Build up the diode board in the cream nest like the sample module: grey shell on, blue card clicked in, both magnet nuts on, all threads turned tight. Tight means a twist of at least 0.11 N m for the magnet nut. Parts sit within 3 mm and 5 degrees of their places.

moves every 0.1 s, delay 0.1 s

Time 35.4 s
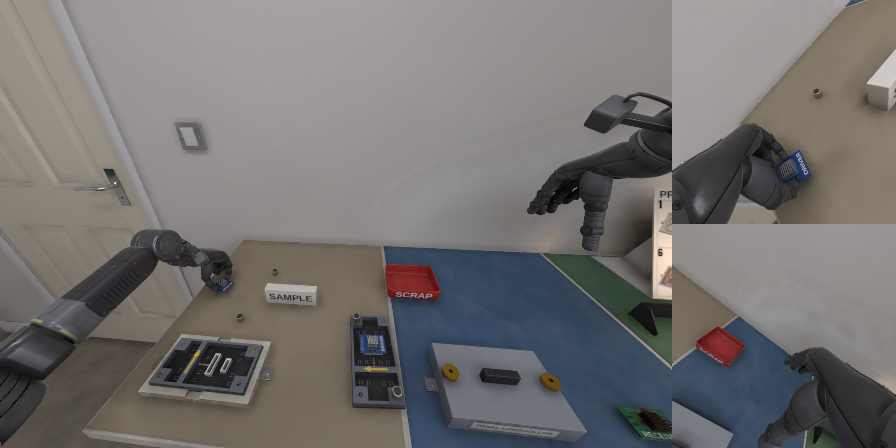C529 R591547334500600500510500599096t515488623i521606624m504606625r487607622l472604602e624545256 L412620381499600500463500407019t515477624i515429625m506456574r491460566l478461559e386582284

hold
L501498499t500496500i500505500
L501498499499500500500
Lt500496500i500505500
Lt500496500i500505500
Li500505500
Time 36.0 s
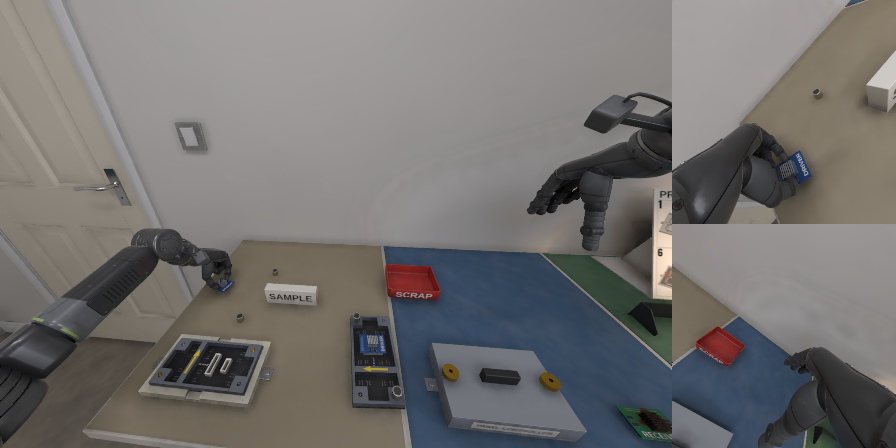C529 R591547334500600500510500599096t515488623i521606624m504606625r487607622l472604602e624545256 L412619381499600499463499407013t515474624i515434626m506457574r491460566l478461559e386582284

Lt500497500i499500500
Li500504499
Lt500494498i501508497m500500498r500499498l500500499
L500499499t500493498i501509497m500500497r500500497l501500497
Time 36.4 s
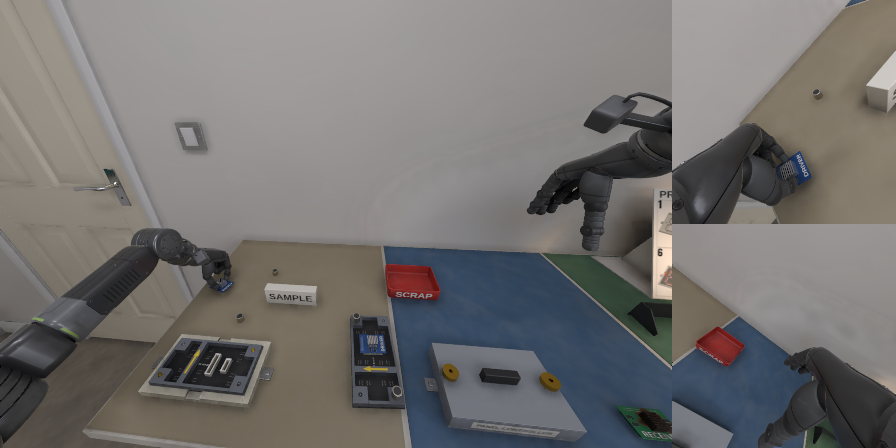C529 R591547334500600500510500599096t515488623i521606624m504606625r487607622l472604602e624545256 L412619381500600499463499407011t515472624i515435626m506456574r491460566l478461559e386582284

Lt500492498i501509498m500500497
Lt501491498i502509498m500500497r500500497l501499497
Lt501490498i501510498m500500497r499500497
Lt501489497m500500497l500500498
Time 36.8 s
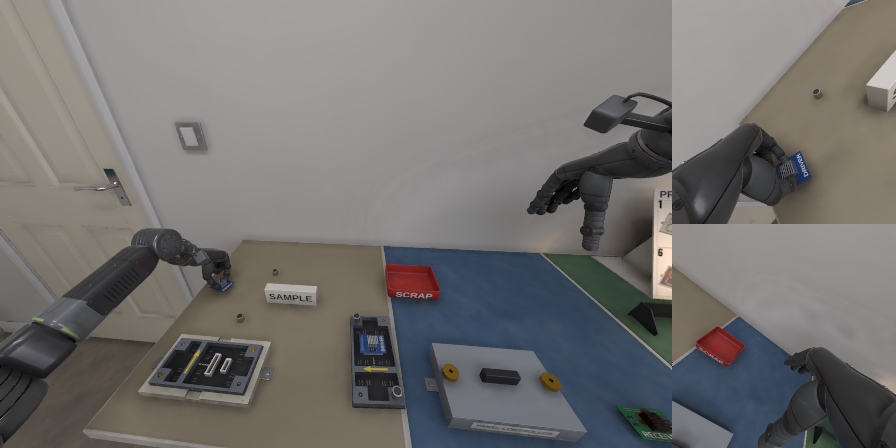C529 R591548334500600500510500599096t515488623i521606624m504606625r487607622l472604602e624545256 L412619381499600499463499407007t515470624i516440625m506456571r491460562l479461556e386582284

L500494499i501510497m500500497r500500497l500500498
L500486499
L501471497501501499500m500500497r500499497l500499498
L503455492501504499500e496483502
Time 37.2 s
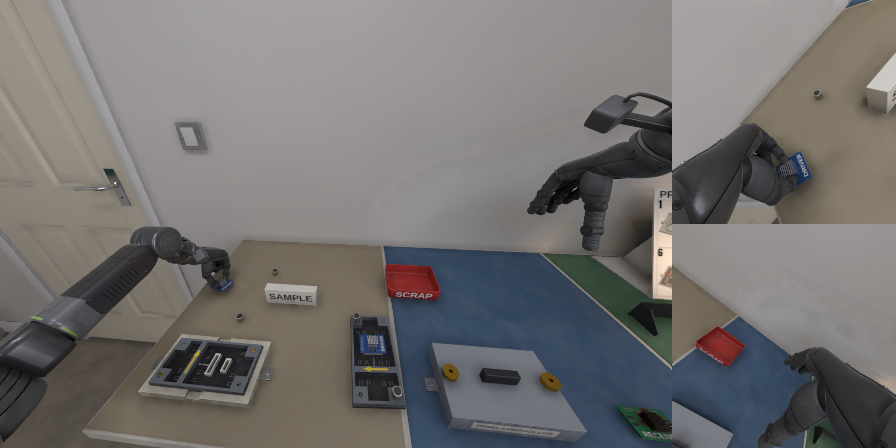C529 R591547334500600500510500599096t515488623i521606624m504606625r487607622l472604602e624545256 L412617381499600499463499407007t515470624i515440625m507456567r490460559l479460553e386581284

L508453479500512500500m500500497l500499498e490482495
L516467460500523500500
L522485445500531500500m500499498r500499499l500499499
L525496439500535500500
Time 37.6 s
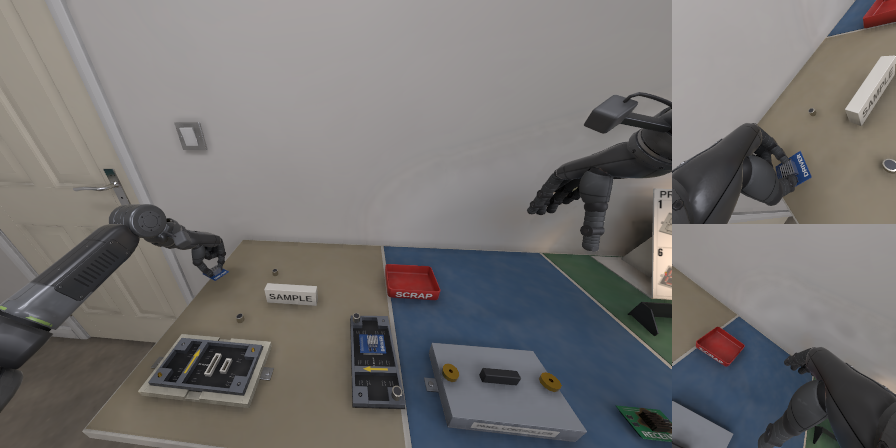C529 R591548334500600500510500599096t515488623i521606624m504606625r487607622l472604602e624545256 L415602373500600500448500415007t515470624i515440625m507456564r490459557l478459551e382575281

L527502437499537500500
L527504438499537500500r499498499
L527504437499538499500
L527504437499538499500
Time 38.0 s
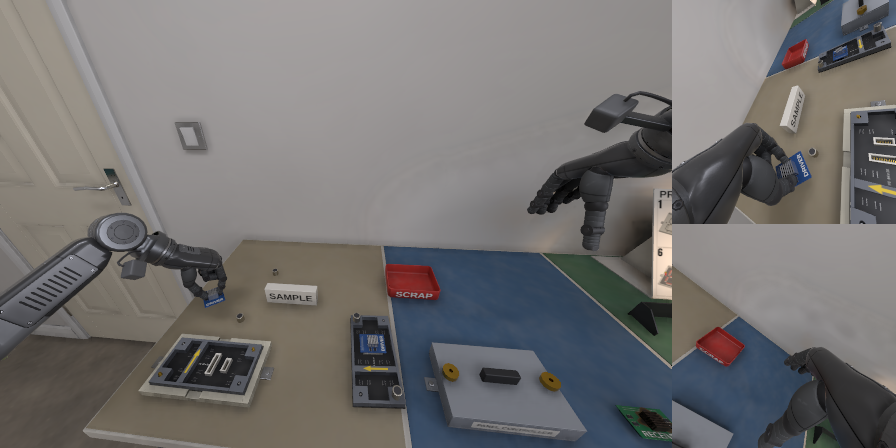C529 R591547334500600500510500599096t515488623i521606624m504606625r487607622l472604602e624545256 L425601349499600501414500449007t515470624i515440625m507455563r490458556l478458551e375576271

L525506440499536499500e492499485
L523511445499532500500
L517517459499524500500
L510521478499513500500
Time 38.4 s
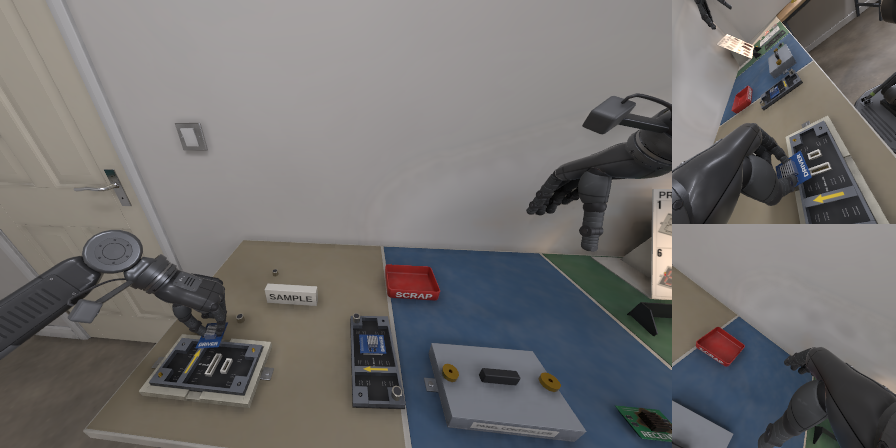C529 R591548334500600500510500599096t515488623i521606624m504606625r487607622l472604602e624545256 L435604325500600501400500496007t515470624i515440625m507455563r489457556l478458551e371576265

L503517493499505499500
L501509498
hold
hold
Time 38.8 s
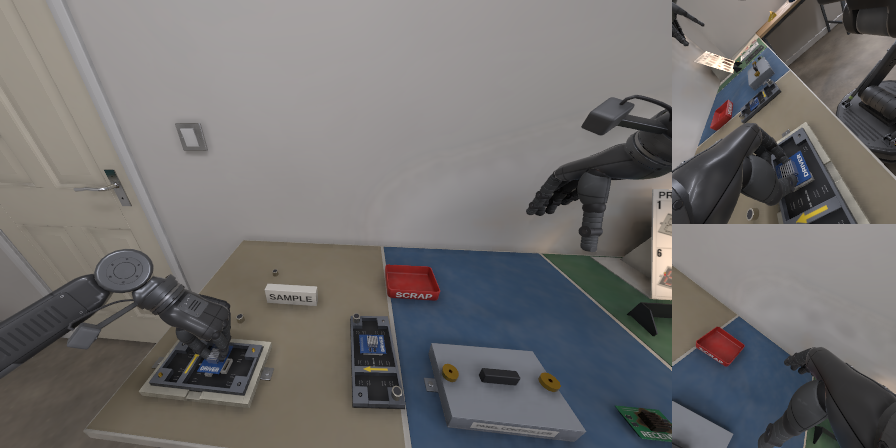C529 R591548334500600500510500599096t515488623i521606624m504606625r487607622l472604602e624545256 L437611320500600500400500508007t515470624i515440625m507455563r489457556l478458551e371578263

hold
L501500500
L501502500500500501500
L501506500
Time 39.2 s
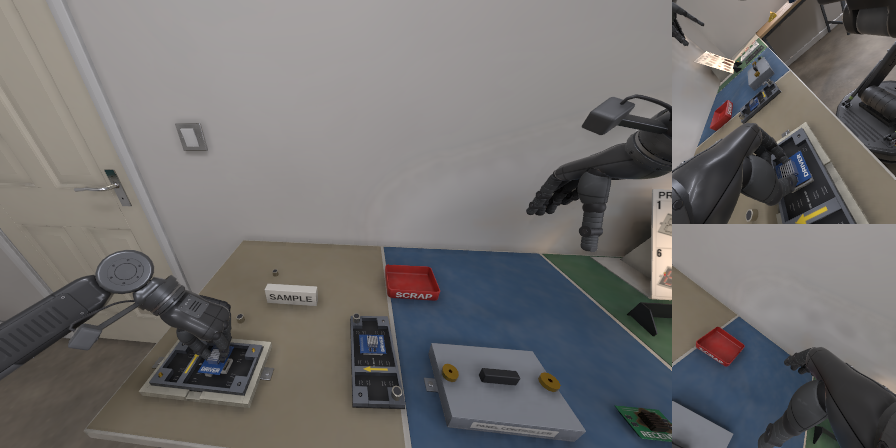C529 R591548334500600500510500599096t515488623i521606624m504606625r487607622l472604602e624545256 L438611320500600500400500508007t515470624i515440625m507455563r489457556l478458551e371578264

L501508499
L500508499
L500505499t502490497
L500505499
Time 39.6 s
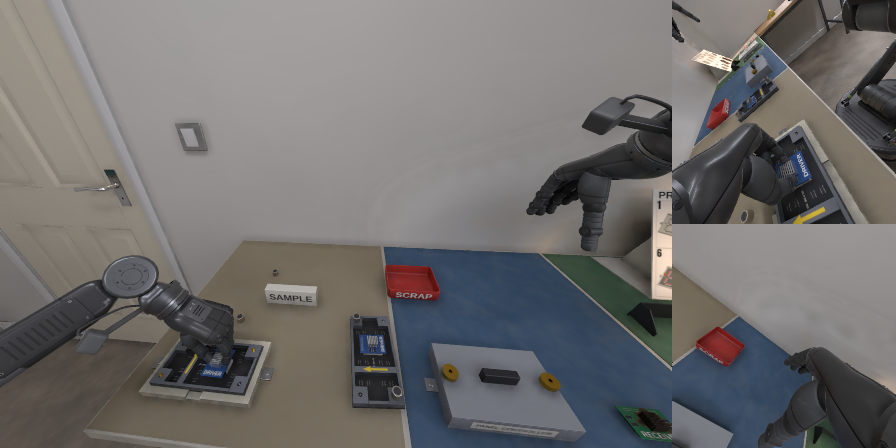C529 R591548334500600500510500599096t515488623i521606624m504606625r487607622l472604602e624545256 L438614320500600500400500508007t515470624i516440625m507455563r489457556l478458551e371579264

L500506500
L500508500
L499510499
L499512499
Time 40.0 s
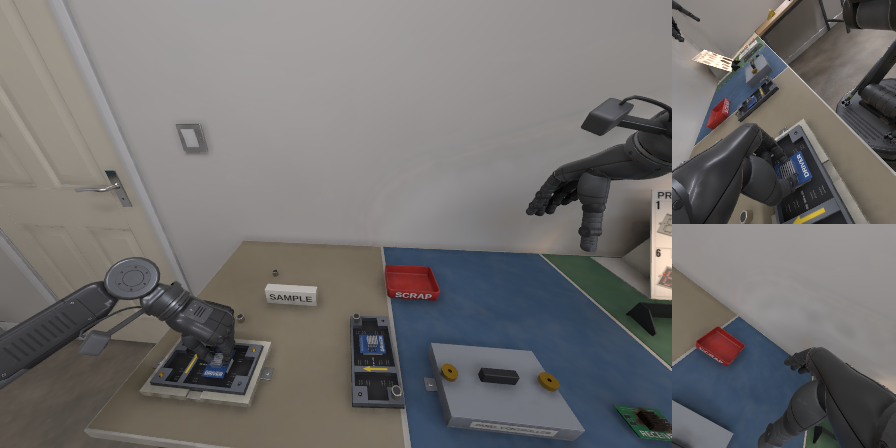C529 R591548334500600500510500599096t515488623i521606624m504606625r487607622l472604602e624545257 L438615321500600500400500508008t516471624i516441625m507455563r489457556l478458551e371580264

L499513499
hold
hold
hold
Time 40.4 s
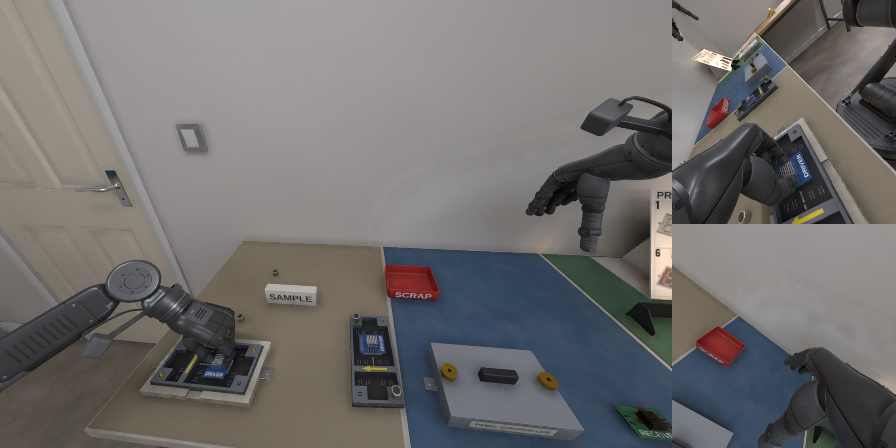C529 R591548334500600500510500599096t515488623i521606624m504606625r487607622l472604602e624545257 L438616321500600501400500508008t516471624i516441625m507455563r489457556l478458551e371580264

hold
L499504499t500491498i501507498
L499499499t500497499i500502499
Lt500501500i500499500
L499499499t500502500i500499500
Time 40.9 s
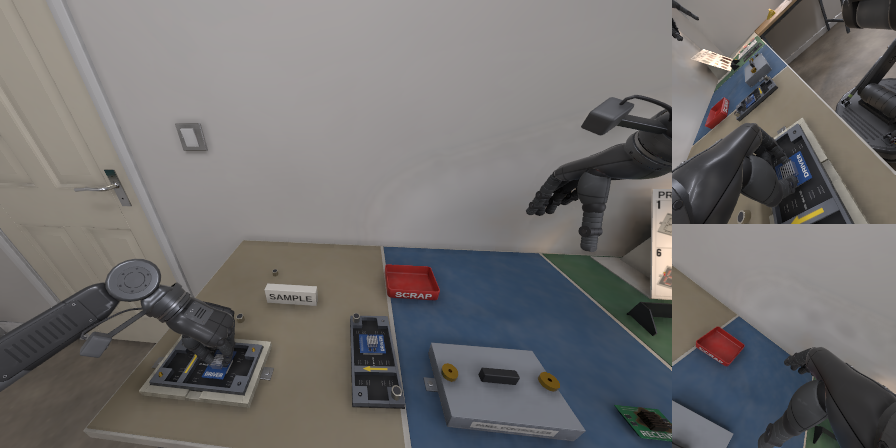C529 R591548334500600500510500599096t515488623i521606624m504606625r487607622l472604602e624545256 L438616320500600500400500508009t515472624i516440625m507455563r489457556l478458551e371580263

Lt500502500i500498500
L500498499t500503500i500498500
L500493499t500505500i500493500m500500502r500501501l500501501
L500487499t500504500i500492500m500499504r500501502
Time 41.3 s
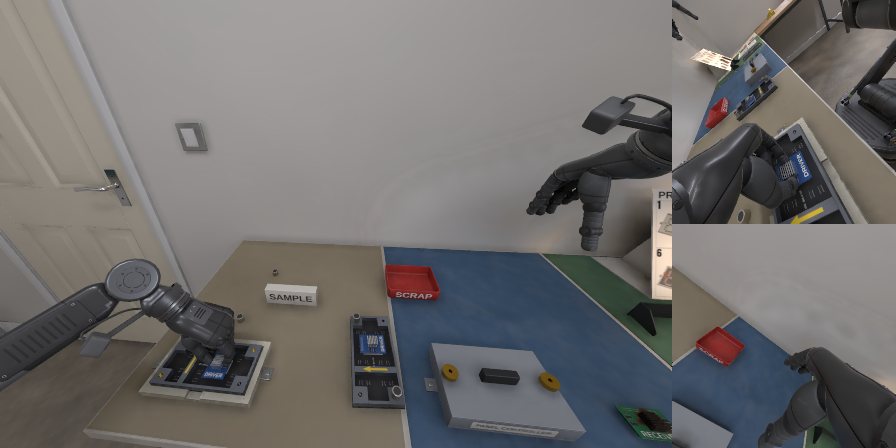C529 R591548334500600500510500599096t515488623i521606624m504606625r487607622l472604602e624545256 L438616320499600500400499508013t515474624i516438625m507455563r489457556l478458551e371580263

L500477499t500502500m500500505r500502506l501502505
L500471500t500500501m500500506r500501504l501501503
L500474499m500501505r500501507l501501506
L500482499m500501505
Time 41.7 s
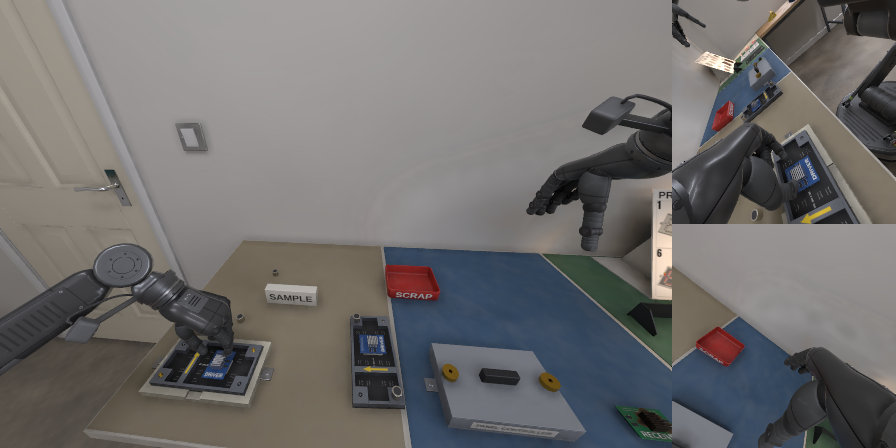C529 R591548334500600500510500599096t515488623i521606624m504606625r487607622l472604602e624545256 L438607320500600500400500508019t515477624i516430625m507455570r490459561l478460555e371578265

L500490499i499499501r500501503
Lr500500502l500500502
Lm500500501
hold
hold
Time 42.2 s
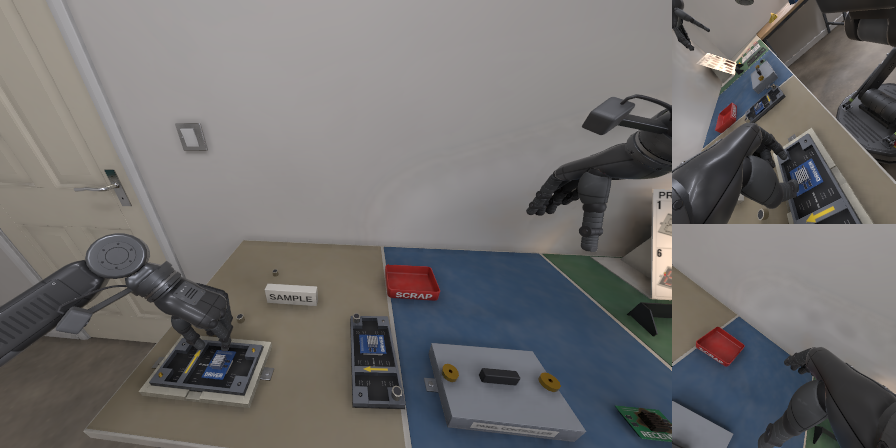C529 R591548334500600500510500599096t515488623i521606624m504606625r487607622l472604602e624545256 L438603320500600500400500508019t515477625i515429626m507456574r490459566l478461560e372577266

Lt500501500i500499500m499500501
Lt500508501i501490501m499499512
Lt500521501i502479501m498489533
Lt500529499i505472499m499459547
Lt500527497i504478497m499446537
Li507486497m502451516
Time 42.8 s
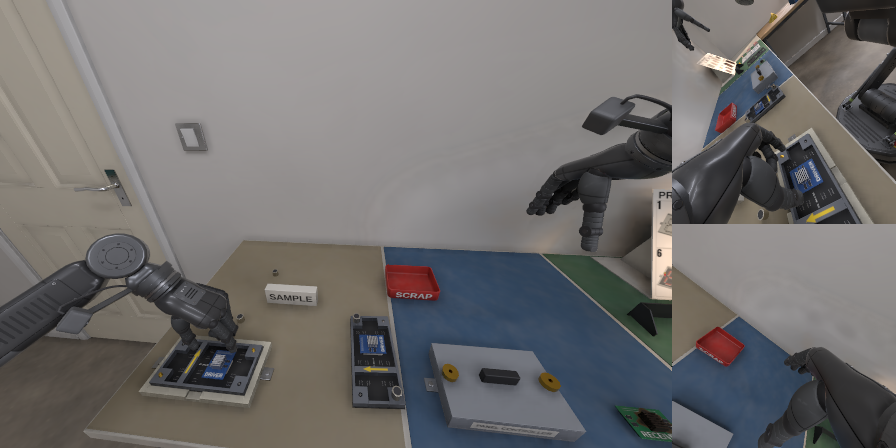C529 R591548334500600500510500599096t515488623i521606624m504606625r487607622l472604602e624545256 L438604320500600500400500508055t515496626i517408627m505444609r490459566l478461560e372577266

Lm502473502
hold
hold
hold
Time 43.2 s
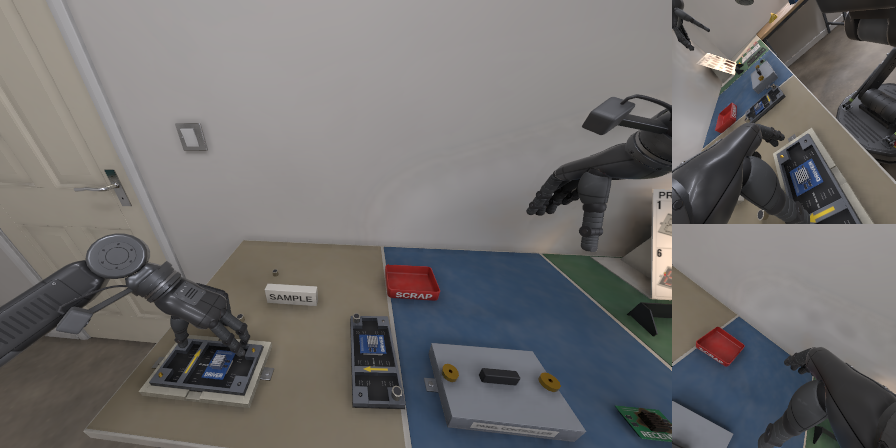C529 R591548334500600500510500599096t515488623i521606624m504606625r487607622l472604602e624545256 L438604320500600500400500508096t515512623i524394624m506395625r490459566l478461560e372577266

Lm500499500
L500496500500499500500t500489501i500510501m500506500
L501490503500498500500t500484501i500515501m500512500
L502488514500490499500t500484501i500514501m500512500
L504493530500479499500t500487500i500512500m500512500
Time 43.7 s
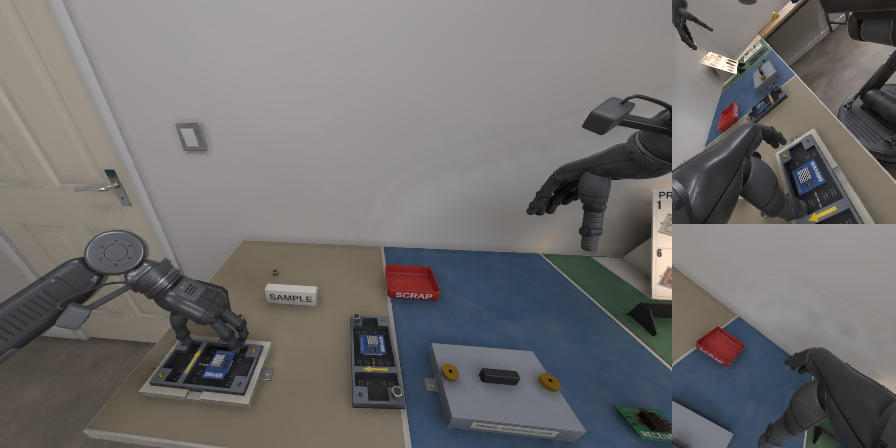C529 R591548334500600500510500599096t515488623i521606624m504606625r487607622l472604602e624545256 L438601321500600500400500505080t515500624i524406625m506403625r490459566l478461560e372577267

L506499544500469500500t500486500i500513500m500512500e509501515
L507501553500464500500t500487500i500512500m500512500e512501519
L508501556501462500500t500488500i500512500m500512500
L508502556501461500500t500490500i500511500m500512500
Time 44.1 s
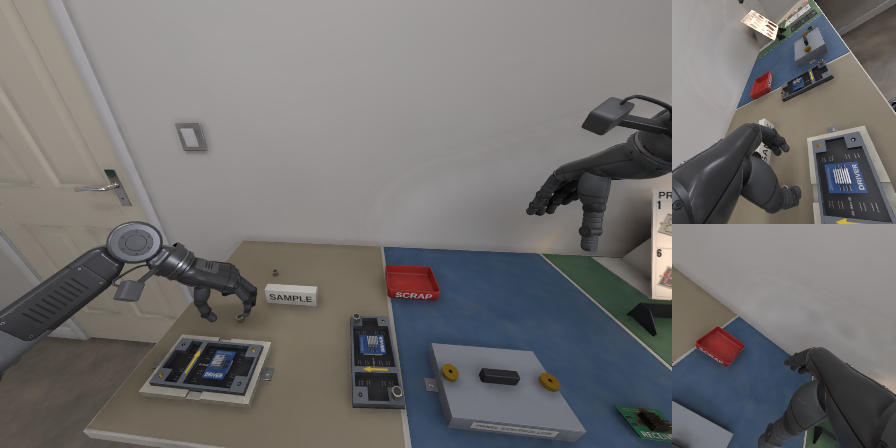C529 R591548334500600500510500599096t515488623i521606624m504606625r487607622l472604602e624545256 L441601339500600499407500463049t515484624i524421625m506418625r490459566l478461560e375578272

L508502556501461501500t500497500i500505500m500511500
L508502556501461501500t500498500i500504500m500505500
L508501557501461500500t500502500i500501500m500501500
L508502556501462500500t500496499i499504499m500501499r500500499l501500499
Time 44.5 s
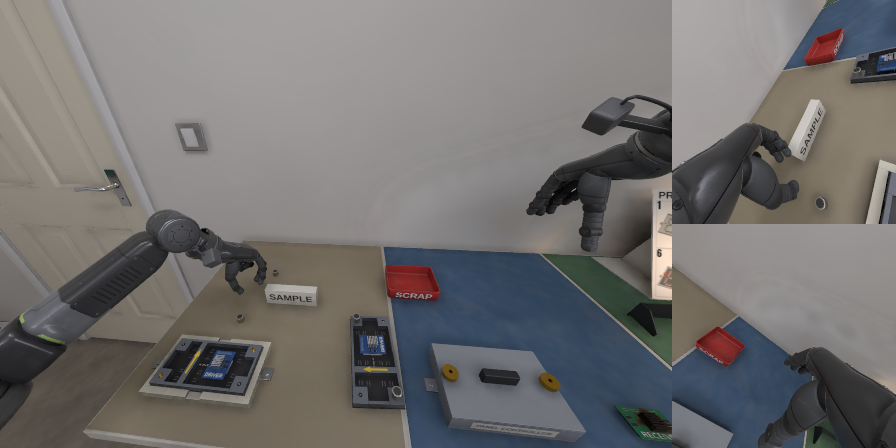C529 R591548334500600500510500599096t515488623i521606624m504606625r487607622l472604602e624545256 L444602362500600499439499421034t515478624i524430625m506429625r490459566l478461560e384579283

L508502556501462501500t500499500i500501500m500502500r500501500l501500500
L508502556501461501500t500498500i500501500
L507507549501465501500t500495500i500503500m500503500r500500499l500500499e544492530
L505517540501471501500t500499500i500501500m500501500r500499500l500501500
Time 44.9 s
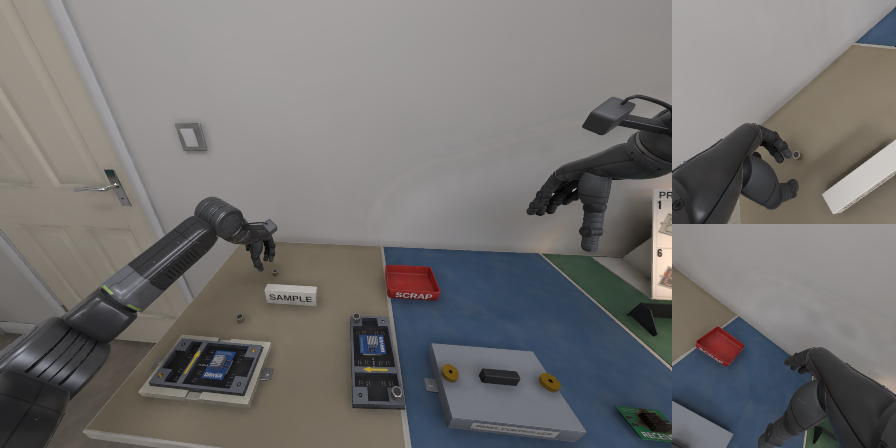C529 R591548334500600500510500599096t515488623i521606624m504606625r487607622l472604602e624545256 L447603385501600499487499401030t515476624i524431625m506430625r490460566l479461560e400578296

L502523526501481501500i500499500l500501500
L501522511501491500500m500499500r500500501l500500501
L499516502i500498500
hold
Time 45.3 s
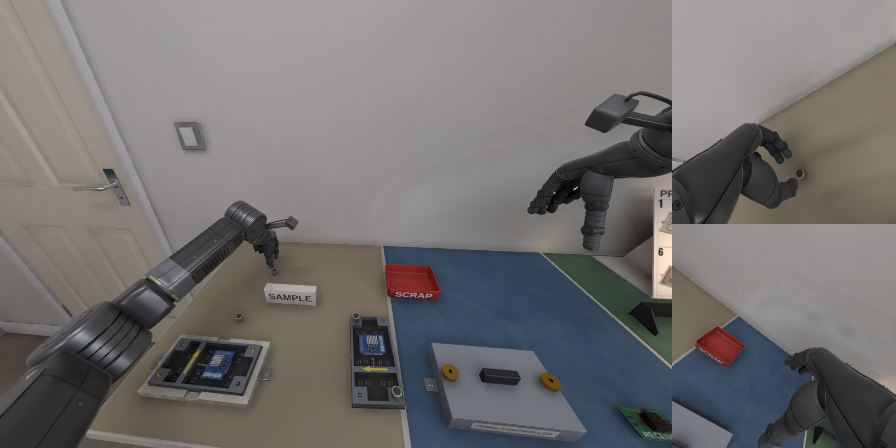C529 R591547334500600500510500599096t515488623i521606624m504606625r487607622l472604602e624545256 L448612394501600499510499401029t515475624i524431625m506431625r490460566l479461560e411577302

hold
L500499499
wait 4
L499499499
hold
hold
L500504498
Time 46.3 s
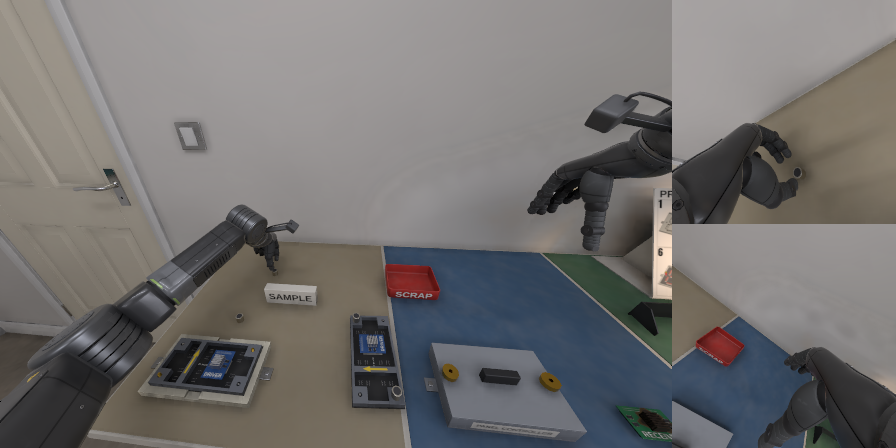C529 R591547334500600500510500599096t515488623i521606624m504606625r487607622l472604602e624545256 L448613394500600499510499400029t515475624i524431625m506431625r490460566l478461560e411579302

L500508498501500501500
L500513498
L500515499
L500514499
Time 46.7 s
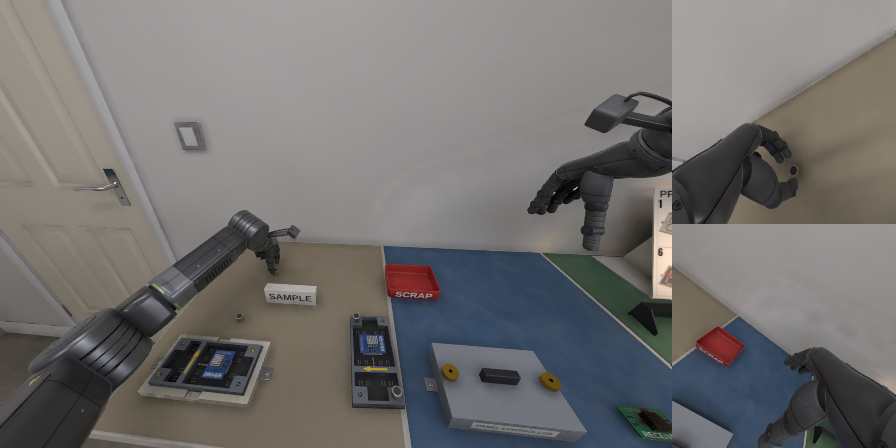C529 R591547334500600500510500599096t515488623i521606624m504606625r487607622l472604602e624545256 L448617394499600500510500400029t515475624i524431625m506431625r490460566l478461560e411580301

L500510499
L499505499
hold
hold
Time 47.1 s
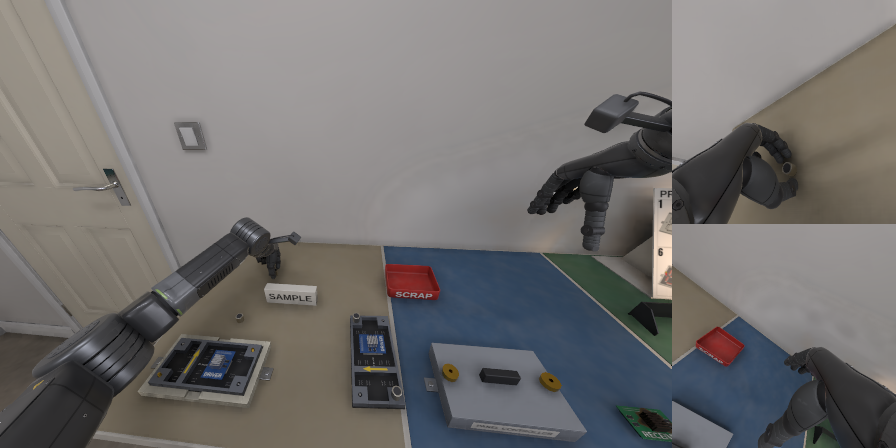C529 R591547334500600500510500599096t515488623i521606624m504606625r487607622l472604602e624545256 L448621394499600500510500400029t515475624i524431625m506431625r490460566l478461560e411583301

hold
L500498500500500499500t500496500i500504500m500505500
L501498500
Lt500496500i500504500m500505500
Lt500497500i500504500m500505500
Lt500497500i500504500m500505500
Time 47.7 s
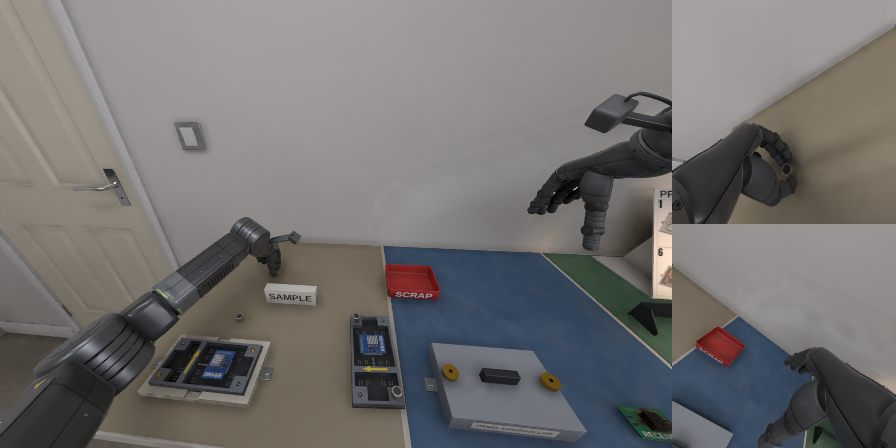C529 R591547334500600500510500599096t515488623i521606624m504606625r487607622l472604602e624545256 L449621394500600500510500400021t515472624i524434625m506436625r490460566l478461560e412582301

Lt500497500i500505500m500505500
Lt500497500i500505500m500505500
Lt500496500i500505500m500505500
Lt500501500i500505500m500500499
